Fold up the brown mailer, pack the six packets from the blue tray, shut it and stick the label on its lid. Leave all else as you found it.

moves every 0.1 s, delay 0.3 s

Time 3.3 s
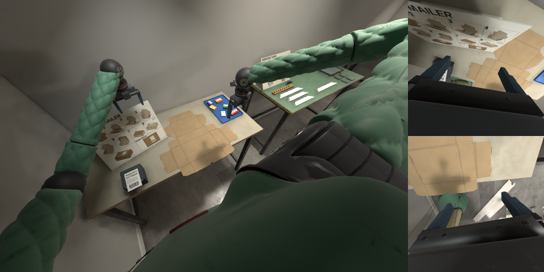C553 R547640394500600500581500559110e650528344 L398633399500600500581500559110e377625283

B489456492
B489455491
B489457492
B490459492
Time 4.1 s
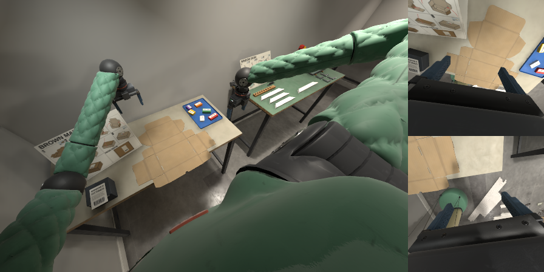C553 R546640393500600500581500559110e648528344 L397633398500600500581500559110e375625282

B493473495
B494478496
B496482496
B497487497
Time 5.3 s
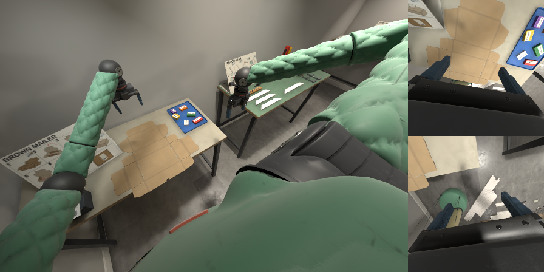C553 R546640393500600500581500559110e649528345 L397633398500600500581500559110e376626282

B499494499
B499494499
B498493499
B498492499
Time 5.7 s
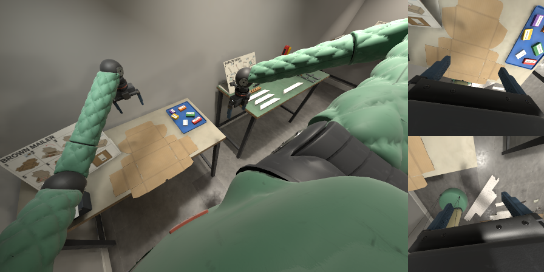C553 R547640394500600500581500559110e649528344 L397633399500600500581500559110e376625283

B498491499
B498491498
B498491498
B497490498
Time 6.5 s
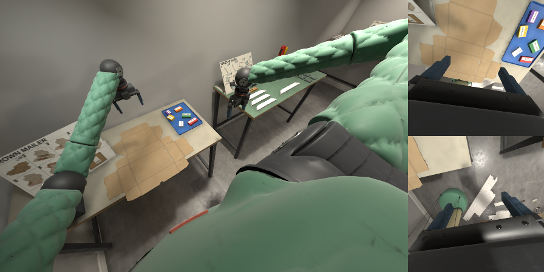C553 R547640393500600500581500559110e649528344 L397633398500600500581500559110e376625282

B497489498
B498489498
B498490498
B497490498
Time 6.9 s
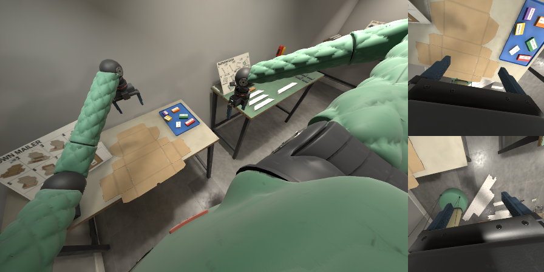C553 R547640393500600500581500559110e649528344 L397633398500600500581500559110e376625282

B497490498
B498491499
B498492499
B498492498
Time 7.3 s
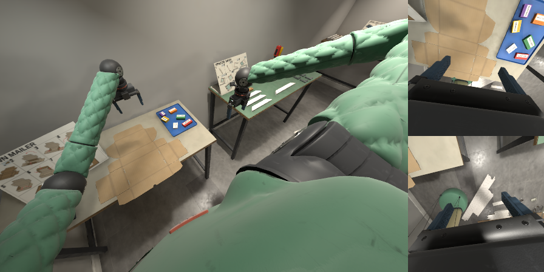C553 R547640393500600500581500559110e649528344 L397633398500600500581500559110e376625282

B498492498
B499493499
B499494499
B499495499
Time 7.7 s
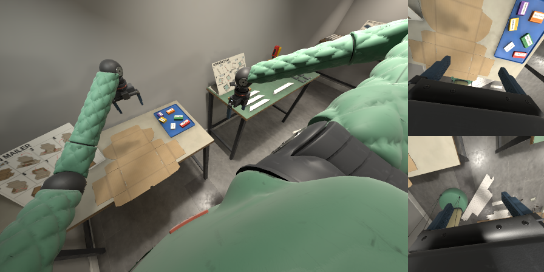C553 R547640393500600500581500559110e649528344 L397633398500600500581500559110e376626282

B499495499
B499496499
B499497500
hold
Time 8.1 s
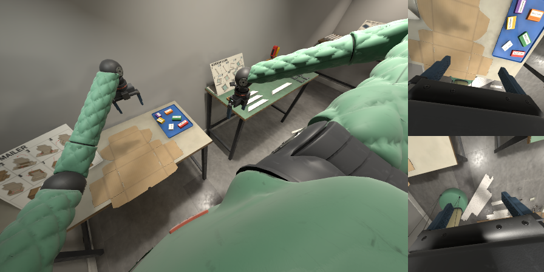C553 R547640393500600500581500559110e649528344 L397633398500600500581500559110e376625282

hold
hold
hold
hold
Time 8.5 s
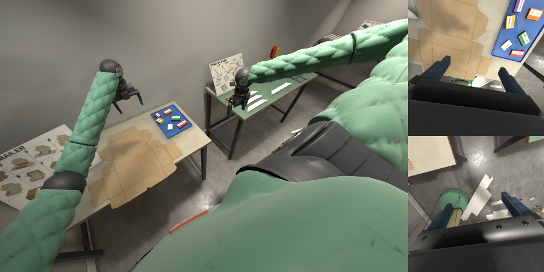C553 R547640393500600500581500559110e649528344 L397633398500600500581500559110e376626282

hold
hold
hold
hold
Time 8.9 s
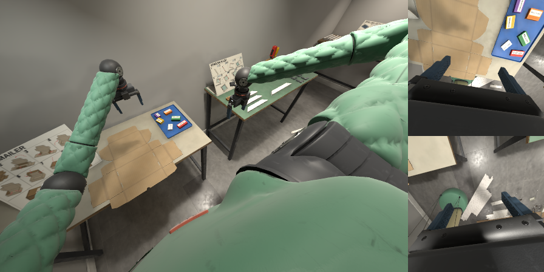C553 R547640393500600500581500559110e649528344 L397633398500600500581500559110e376625282

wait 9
R489503495500500500490 L494506487501500500490e486496492
R476508493501500500500 L487514475e469494477
R466512490 L479520466502500500500e457492466
R462513490501500501500 L478522462503500500500e452486461
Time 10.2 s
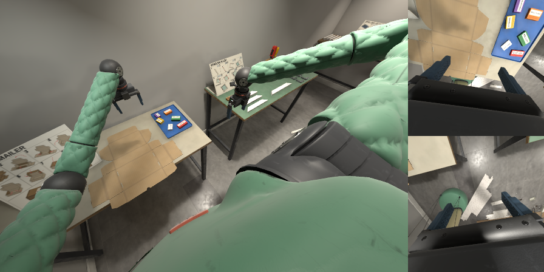C553 R547640393500600500581500559110e649528344 L397633398500600500581500559110e376625282

R461515490501500501500 L478525459502500500500e452482459
R458516490502500501500 L477526456502500500500e459487457
R456517489 L476528455502500500500e472502455
R454517488501501501500 L476529454502500500500e481512452
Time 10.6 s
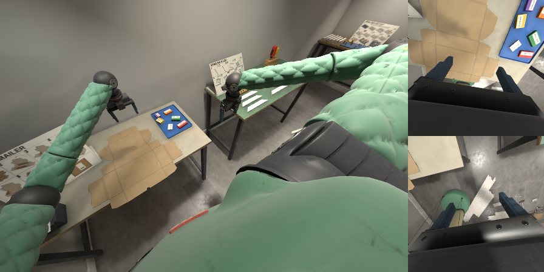C553 R534646391499600500581500559100e648552350 L390641386499600503581499559100e358623267

R452518488502501501500 L475530452503500500500
R450519488502500501500 L473531450503501500500
R450519487 L473532450503501500500
R451519488502500501500 L474531451503500501500
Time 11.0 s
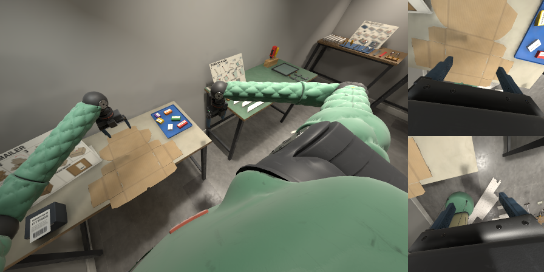C553 R515653387498600502581501559100e638589354 L380654368498600506581498559100e343622246

R451519488 L474531451502500501500
R452518488502500501500 L475530452502500500500e492501449
R451519488 L474531451503500500500e492498447
R452518488501500501500 L475530452503500501500e495497449
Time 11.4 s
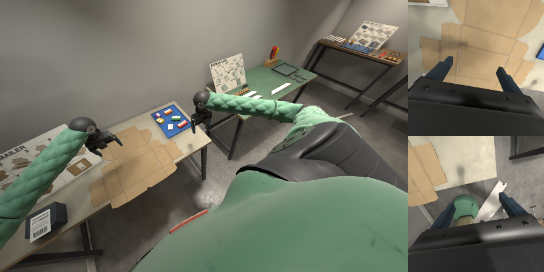C552 R494662383497600504581500559100e620616358 L369668347497599511581496558100e337627220

R450519487501500501500 L474531451502500501500e500500449
R451518488502500501500 L477528456502500500500e504503455
R451519488502500501500 L480524462502500500500
R451519488502501502500 L485518470502500501500
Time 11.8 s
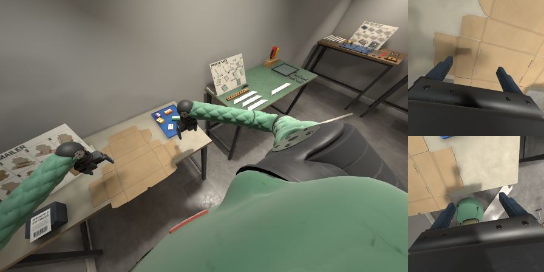C552 R473671379496600505581500559100e599633360 L357682327496599515581494558100e333626195

R452519489 L490511481
R453519489501500501500 L496505490
R453519489502500501500
R452518489502500502500e451512495
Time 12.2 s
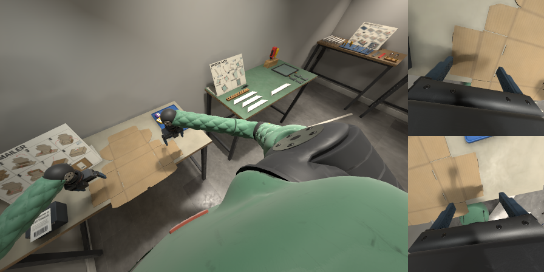C552 R451680375495600508582500558100e579645360 L349693312496598518581493558100e334626177

R454518489
R457516489501500501500
R464513491501500501500
R473510493501500502500
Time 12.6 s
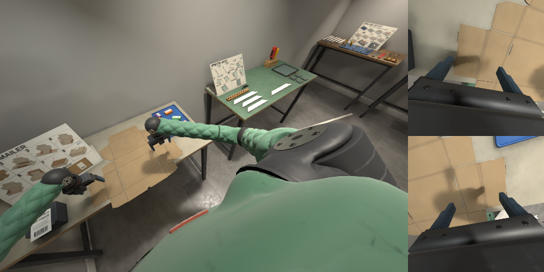C552 R430689371494599510582500558100e558652357 L347695309496598518581493558100e334625175

R482506496
R492502498501500501500
hold
R502499500
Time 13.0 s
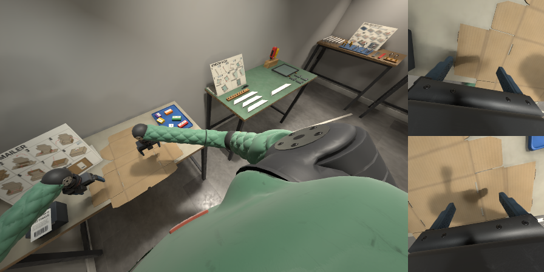C552 R414696367493599511582500558100e544655354 L348695309496598518581493558100e335625175

hold
hold
hold
R502498499 L502498499
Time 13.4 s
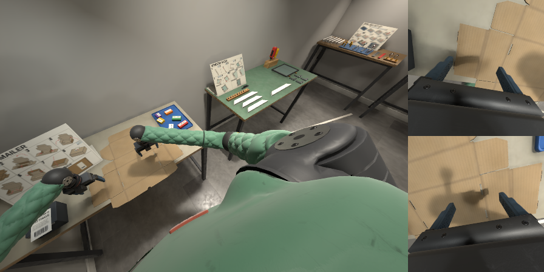C552 R411697367492599512582500558100e541656354 L348695309496598518581493558100e335625175

R503497499
hold
hold
hold
R501512501497500498500 L501498500
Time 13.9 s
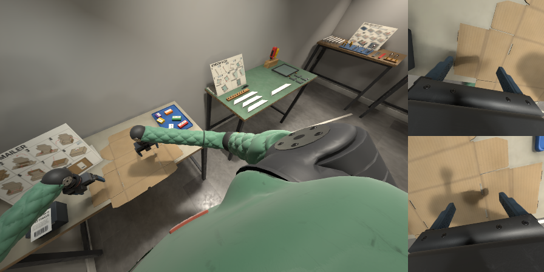C552 R411696366492599512582500558100e542656354 L348695309496598518581493558100e335625175

R501524502494500495500
R501529502492500494500
R501526502493500496500
R501522501496500498500
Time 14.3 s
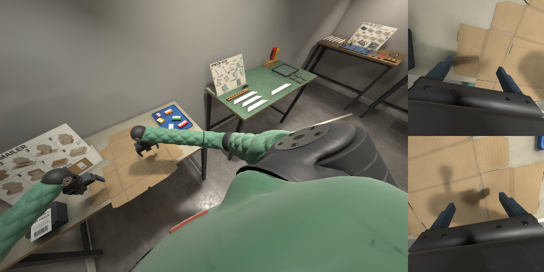C552 R411700367494599508582500558100e541656354 L348695309496598518581493558100e334625175

R502515500
R502510499e494499500
R502507500500500500500e494499501
R501503500
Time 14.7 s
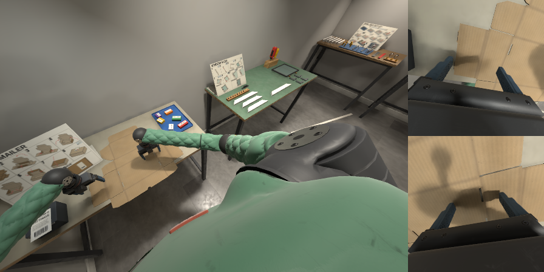C552 R411711367500600500582500558100e537658351 L348695309496598518581493558100e335625175

hold
hold
R509502506
R516502511
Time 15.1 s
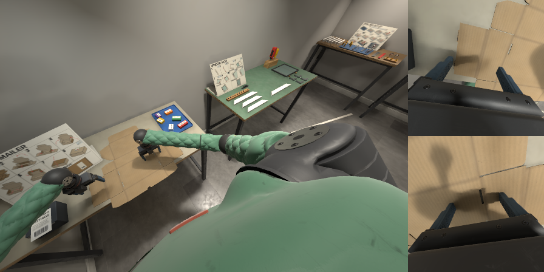C552 R411713368500600500582500558100e537658351 L348694309496598518581493558100e334625175

R515502509
hold
R503501500
R502497500
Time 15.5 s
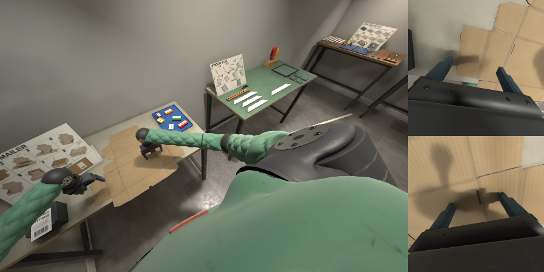C552 R415713371500600500582500558100e540657352 L348695310496598518581493558100e335625175

R502486500
R505473500
R519466505501500503500
R535468512503500505500
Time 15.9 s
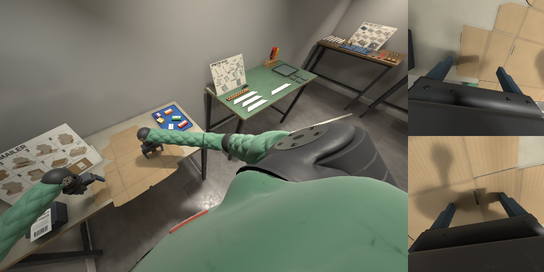C552 R416713371500600500582500558100e541657352 L348694309496598518581493558100e335625175

R547476517504500506500
R552483519504501506500e555487508
R549488517504501506500
R543490516503500506500
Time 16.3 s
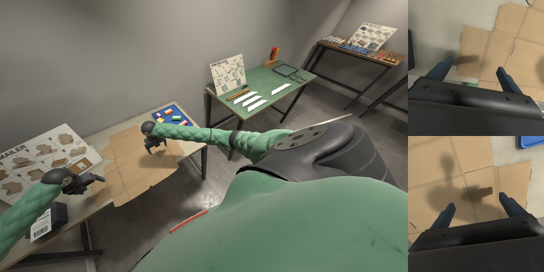C552 R426700374495600503582502558100e551655355 L348694309496598518581493558100e335625175

R534493512502500504500
R524494508502500503500
R513496503
hold
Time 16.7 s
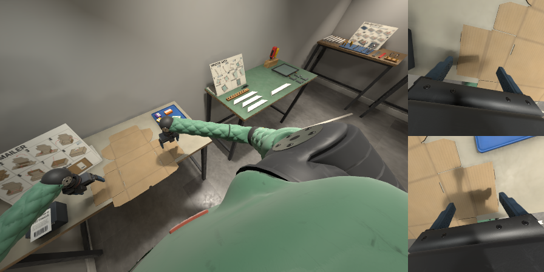C552 R445695381486599509582506557100e575649356 L347694309496598518581493558100e334625174

hold
hold
R498513499496500497500 L500512499496500498500
R496527497493499494500 L499525498492500495500
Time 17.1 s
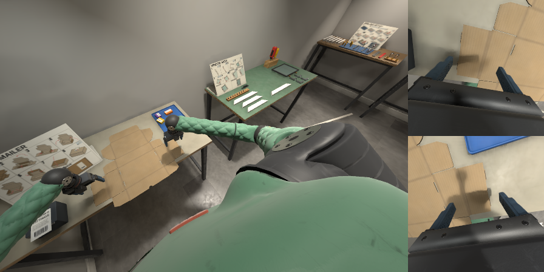C552 R449694382485598510581507558100e583647356 L347694309496598518581493558100e334625175

R494533497492498493500 L498531499491501494500
R494531497492499493500 L497529499492501494500
R497524497495500496500 L500523499495500497500
R500517497 L502516499
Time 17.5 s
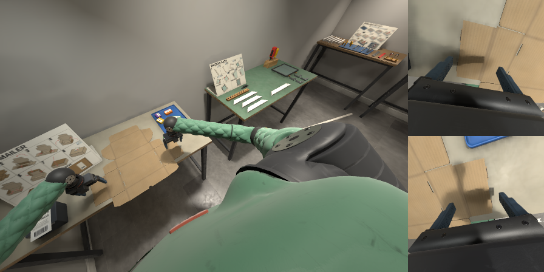C552 R448702382490599503581506558100e578648356 L346702309501599510581494558100e335627178

R502511498 L504511499499500500500
R500507498 L504506500
R497503497 L505502503
R494501495 L506501505
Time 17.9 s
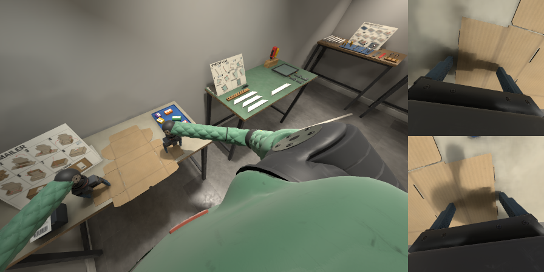C552 R447712380495600496581506558100e573652354 L347712308505600504581494558100e338631182

R492501494 L508500506
R492500494 L508500506
R494500495 L507500505
hold
